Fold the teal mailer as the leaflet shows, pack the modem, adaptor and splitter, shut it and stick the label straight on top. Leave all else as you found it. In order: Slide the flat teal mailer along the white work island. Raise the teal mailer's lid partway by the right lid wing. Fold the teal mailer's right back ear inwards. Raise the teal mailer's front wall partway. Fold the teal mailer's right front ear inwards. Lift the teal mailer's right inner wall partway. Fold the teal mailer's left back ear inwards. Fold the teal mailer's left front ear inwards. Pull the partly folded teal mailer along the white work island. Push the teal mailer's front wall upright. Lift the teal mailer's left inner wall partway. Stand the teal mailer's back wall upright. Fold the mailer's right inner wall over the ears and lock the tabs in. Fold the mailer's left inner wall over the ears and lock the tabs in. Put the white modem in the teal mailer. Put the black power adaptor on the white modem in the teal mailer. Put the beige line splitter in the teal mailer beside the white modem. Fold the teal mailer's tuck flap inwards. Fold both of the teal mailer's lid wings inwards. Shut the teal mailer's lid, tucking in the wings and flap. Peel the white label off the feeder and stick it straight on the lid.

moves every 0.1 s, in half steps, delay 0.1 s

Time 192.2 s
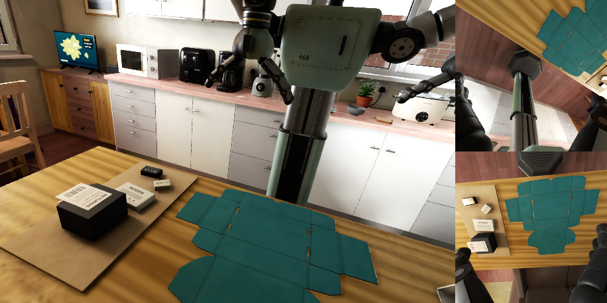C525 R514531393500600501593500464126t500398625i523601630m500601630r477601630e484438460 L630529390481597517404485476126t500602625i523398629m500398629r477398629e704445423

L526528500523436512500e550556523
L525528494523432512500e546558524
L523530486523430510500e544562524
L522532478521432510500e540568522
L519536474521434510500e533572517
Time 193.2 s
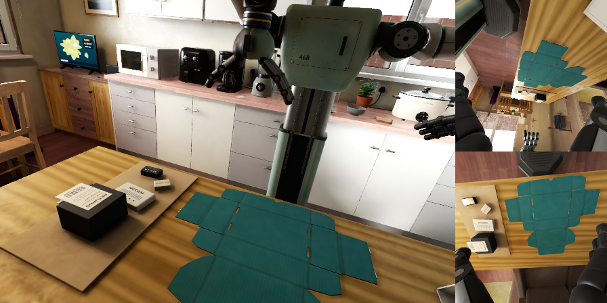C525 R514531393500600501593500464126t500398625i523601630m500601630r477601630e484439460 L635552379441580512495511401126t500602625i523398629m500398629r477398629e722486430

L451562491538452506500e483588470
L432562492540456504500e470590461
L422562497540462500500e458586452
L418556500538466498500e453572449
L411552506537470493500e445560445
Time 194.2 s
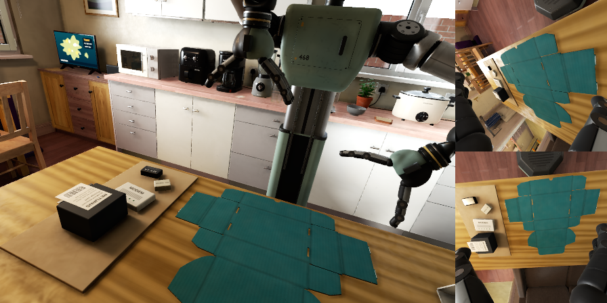C525 R514531393500600501593500464126t500398625i523601630m500601630r477601630e484438460 L593581379441577525554560442126t500602625i523398629m500398629r477398629e695516403

L435526508512484475500e423494444
L445524507508484475500e425484449
L456520502504486474500e426478453
L464516497500486474500e432474459
L471514493496486474500e433470464
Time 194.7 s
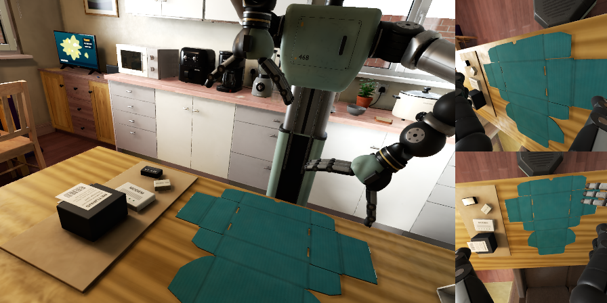C525 R514531393500600501593500464126t500398625i523601630m500601630r477601630e484438460 L579588379458587524575549456126t500602625i523398629m500398629r477398629e676511390

L479512488494486475500e439468470
L483508484492486479500e444466475
L490506483492488481500e450468479
L494504483492488483500e455472484
L496500484491490487500e465476489
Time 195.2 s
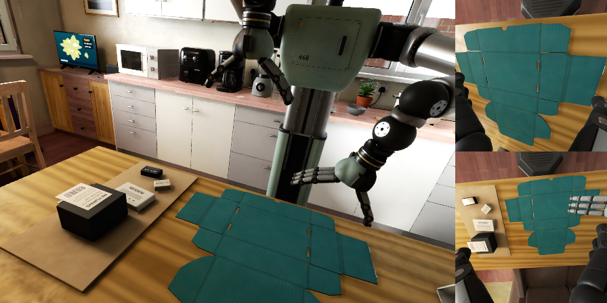C525 R514531393500600501593500464126t500398625i523601630m500601630r477601630e484438460 L575591374474595514588530464126t500602625i523398629m500398629r477398629e662503384

L498498484491492489500e469478491
L499498488493494491500e474484494
L501498492495496493500e478486494
L503498494496496496500
L500498500
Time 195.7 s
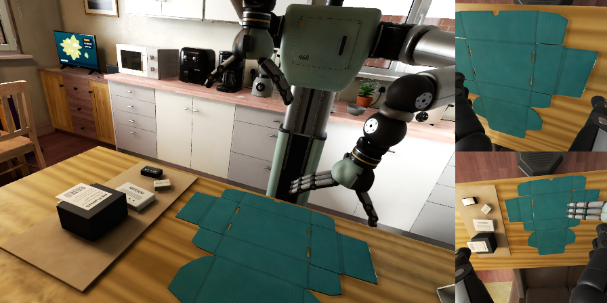C525 R514531393500600501593500464126t500398625i523601630m500601630r477601630e484439460 L575591371480598507592521468126t500602625i523398629m500398629r477398629e657498383

hold
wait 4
L502496504
hold
hold
hold
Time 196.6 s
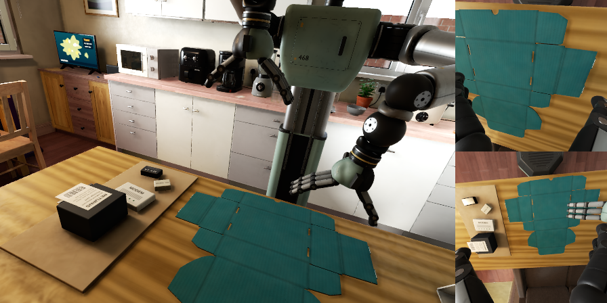C525 R514531393500600501593500464126t500398625i523601630m500601630r477601630e484439460 L575591371480598507592521468126t500602625i523398629m500398629r477398629e657498383

R502514502t500503503i500497502m500497502r500497502 L498502504t500497503i500503502m500503502r500503502
R502532502498500498500t500507506i500493504m500493504r500493504 L496506504t500493506i500507505m500507505r500507505
R502558500499500494500t500510508i500490506m500490506r500490506 L491512505t500490508i500510506m500510506r500510506
R504580498497498492500t500511509i500489507m500489507r500489507 L487516505t500489509i500512507m500512507r500512507
R504598498497498494500t500511509i500488508m500488508r500488508e480554476 L487520507t500489509i500511507m500511507r500511507
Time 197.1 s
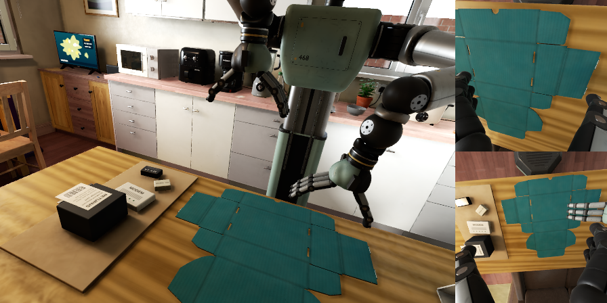C525 R515543393504600500593497464126t500406632i523591636m500591636r477591636e480446457 L573594371480598507592521468126t500594632i523408635m500408635r477408635e655500383

R504602498497498494500t500510508i500489508m500489508r500489508e484556474 L487522509t500490508i500511507m500511507r500511507
R508602497497498492500t500511507i500489507m500489507r500489507e484560476 L487522509t500489507i500511507m500511507r500511507
R508600497495500491500t500512507i500490506m500490506r500490506 L487520507t500488507i500511507m500511507r500511507
R506600499495500491500t500505503i500494503m500494503r500494503 L487520507t500496502i500499500m500499500r500499500
R504602500497498492500t500503502i500496502m500496502r500496502e482586482 L487520507t500487506i500504502m500504502r500504502
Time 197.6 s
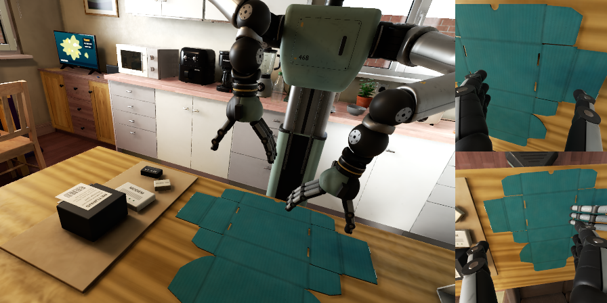C525 R517572392511599497593489465126t500420642i523576645m500576645r477576645e476463451 L569600373480598507592521468126t500580642i523422644m500422644r477422644e650503383

R504606498497498492500t500502501 L487520507t500501500i500502501m500502501r500502501
R506602497495498491500t500503502 L487518505t500499501i500505503m500505503r500505503
R508598499495498491500t500501501i500501500m500501500r500501500 L493514505t500499501
R506586499495500493500t500505502i500497501m500497501r500497501 L498506504t500488504i500506502m500506502r500506502
R506564501496500496500t500503501i500499500m500499500r500499500 L500502504t500500501i500501501m500501501r500501501
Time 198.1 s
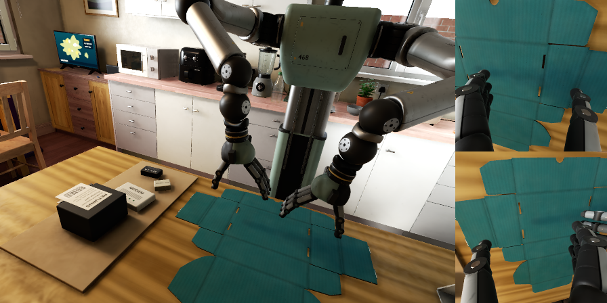C525 R518600391518598494592481467126t500422644i523574646m500574646r477574646e474484448 L566605374480598507592521468126t500575645i523426647m500426647r477426647e647506383

R504540500t500502501 Lt500499501i500502501m500502501r500502501
R502518500498500498500i500501500m500501500r500501500 Lt500503499i500499500m500499500r500499500
hold
hold
hold
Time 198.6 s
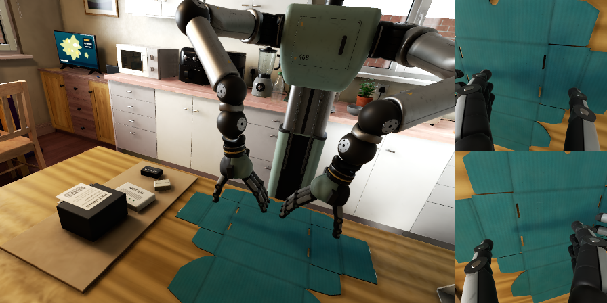C525 R519605390520598493592479468126t500424645i523574647m500574647r477574647e474488447 L566605374480598507592521468126t500576645i523427647m500427647r477427647e647506383

hold
hold
hold
R502496504
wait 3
R502510502 L500508502
R502522502 L502520502
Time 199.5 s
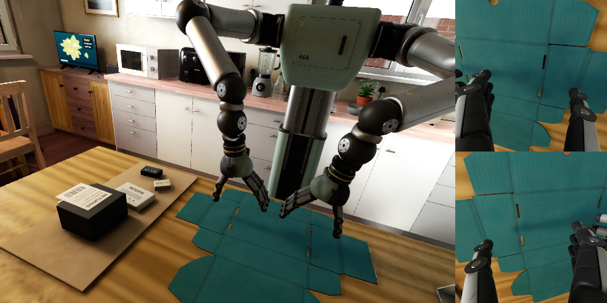C525 R519605390520598493592479467126t500424645i523574647m500574647r477574647e474489447 L566605374480598507592521468126t500576645i523427647m500427647r477427647e647506383

R502534504 L502534502
R502542504e509540493 L500542502
R502538502e506540499 L500536502
R502528502 L500526502
R502518502 L502516502
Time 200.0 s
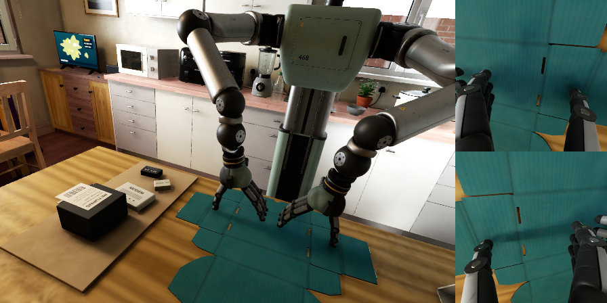C525 R519615391520598493592479467126t500424645i523574647m500574647r477574647e475497447 L566615374480598507592521468126t500576645i523427647m500427647r477427647e645512384

R502510504 L504514504
R503510510 L507514509
R508510521t500501501 L514512519502502502500
R520508546t500502501 L528512543t500498501
R534508569500504496500 L538510566504500504500e548508505
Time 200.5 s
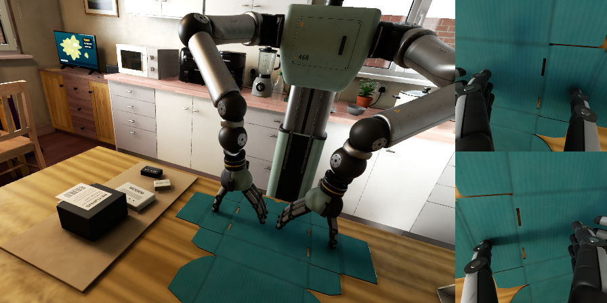C525 R520616393518598493593481468126t500422644i523574647m500574647r477574647e475497447 L567615376482598505592518466126t500577644i523427647m500427647r477427647e646512384

R542506584 L544510583504500504500t500497501
R544506591501504494500t500505502e475510526 L546508585t500496501
R542508588501504494500t500505502e480510522 L544508583506500505500
R539508580500504496500t500505502e479524526 L541508576506502505500t500495502
R532508563501504494500t500506502e479536530 L532508561
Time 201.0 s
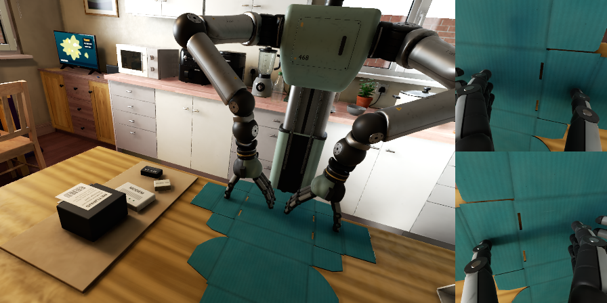C525 R531616413517598492592481466126t500422644i523574647m500574647r477574647e470499452 L577616395483598506592518464126t500578644i523427647m500427647r477427647e657513386

R522508546e481528526 L524508544
R513508527t500507503e488518517 L513508527t500495503
Re491512513 Lt500494503
Rt500507503
Rt500508504
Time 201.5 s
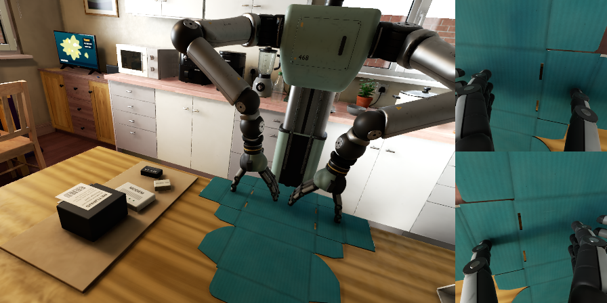C525 R534616420517598493592482466126t500422644i523574647m500574647r477574647e469501454 L581616402483598506591518464126t500577644i523427647m500427647r477427647e659513386

R503506510 Lt500494503
R505506515t500509504 L505508513t500493503
R508508519501504494500 L508508517
R510508521 L508508519503500506500
R510508519t500508503 L508508519
